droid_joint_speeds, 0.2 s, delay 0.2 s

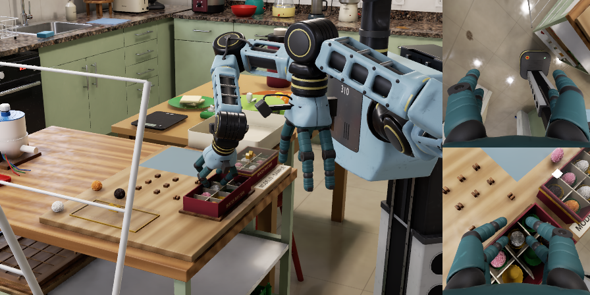R joints 99 54 -123 134 -114 102 75, 337 -299 72, 7 -57 -82, -99 -12 0, 28, tips 18 -22 131, 19 23 131, -19 24 132, -19 -21 131. L joints 150 79 -115 132 -58 108 -34, 302 279 313, 0 0 -100, 0 -100 0, 112, tips 19 66 131, 19 -66 131, -19 -66 131, -19 66 131. Torso joints 734. Base. Camera 676 1239 708, -22 -92 -33, -97 23 0

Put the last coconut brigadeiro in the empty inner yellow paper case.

[0.23, 0.00, 0.14, -0.09, 0.07, 0.06, -0.50, 0.74, 0.000, 0.000, 0.000, 0.000, 0.000, 0.000, 0.000, 0.000, 0.000, 0.000, 0.000, 0.000, 0.00, 0.00, 0.00, 0.00, 0.00, 0.00, 0.00, 0.00, 0.000, 0.000, 0.000, 0.000, 0.000, 0.000, 0.000, 0.000, 0.000, 0.000, 0.000, 0.000, 0.000, 0.000, 0.000, 0.00]
